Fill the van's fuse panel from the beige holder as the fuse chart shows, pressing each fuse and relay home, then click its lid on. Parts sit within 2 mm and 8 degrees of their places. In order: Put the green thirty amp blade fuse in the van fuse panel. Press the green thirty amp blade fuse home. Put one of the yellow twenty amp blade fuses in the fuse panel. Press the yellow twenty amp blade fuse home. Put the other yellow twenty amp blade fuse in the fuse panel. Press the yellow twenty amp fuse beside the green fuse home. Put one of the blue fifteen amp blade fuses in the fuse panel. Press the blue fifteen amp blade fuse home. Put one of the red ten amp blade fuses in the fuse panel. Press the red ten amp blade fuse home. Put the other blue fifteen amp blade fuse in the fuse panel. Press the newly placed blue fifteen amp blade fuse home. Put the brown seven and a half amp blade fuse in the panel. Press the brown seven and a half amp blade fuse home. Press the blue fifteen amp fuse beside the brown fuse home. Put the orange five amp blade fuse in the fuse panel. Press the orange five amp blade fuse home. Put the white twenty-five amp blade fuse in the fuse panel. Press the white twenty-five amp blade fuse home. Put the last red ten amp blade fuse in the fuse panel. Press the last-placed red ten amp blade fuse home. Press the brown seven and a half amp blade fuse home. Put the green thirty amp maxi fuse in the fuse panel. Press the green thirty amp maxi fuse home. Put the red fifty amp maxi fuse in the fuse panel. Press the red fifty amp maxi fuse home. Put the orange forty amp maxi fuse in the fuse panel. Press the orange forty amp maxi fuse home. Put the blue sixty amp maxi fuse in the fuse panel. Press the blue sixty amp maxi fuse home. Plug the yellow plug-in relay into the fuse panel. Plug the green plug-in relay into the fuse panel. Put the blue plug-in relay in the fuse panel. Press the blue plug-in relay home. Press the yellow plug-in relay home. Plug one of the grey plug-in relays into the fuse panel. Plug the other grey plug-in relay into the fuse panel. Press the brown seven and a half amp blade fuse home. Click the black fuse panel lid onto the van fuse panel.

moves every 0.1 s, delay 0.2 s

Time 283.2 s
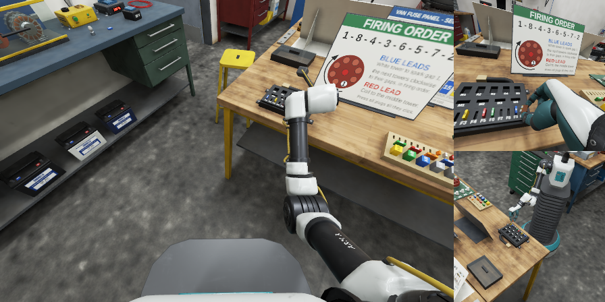C554 R576612386492591541584485552006t515532624i516561625m507545563r490542556l478541551e546613286

R493498508488494491500
R493498507488494491500
R493498507487494491500
R494497507487494491500
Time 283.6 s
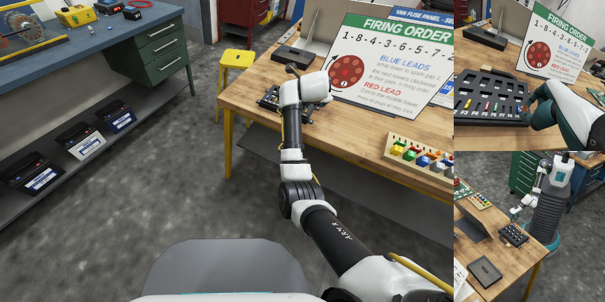C554 R574613389500597525578484560006t516531624i516561625m507545563r490543556l478541551e543608292

R494498507488494491500
R493498507488494491500
R493498507488494490500
R493498507487494490500
